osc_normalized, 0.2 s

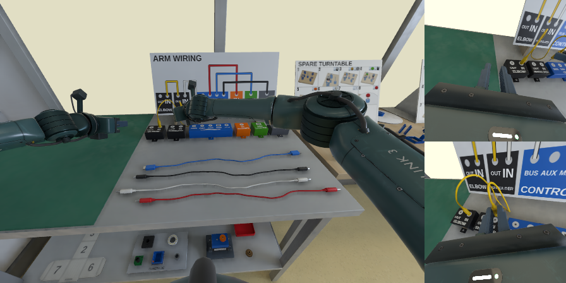R 698 89 96, 79 38 -48, 43 -90 -1, 11. L 630 310 98, 87 -17 -46, -19 -98 0, 21. Base. Camera 116 -4 376, 81 -4 -59, -5 -100 0

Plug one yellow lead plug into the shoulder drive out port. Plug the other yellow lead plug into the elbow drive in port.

[-0.002, 0.180, -0.003, -0.003, -0.011, 0.014, 1.00, -0.006, 0.018, 0.001, 0.000, 0.000, 0.000, 0.62, 0.000, 0.000, 0.000]
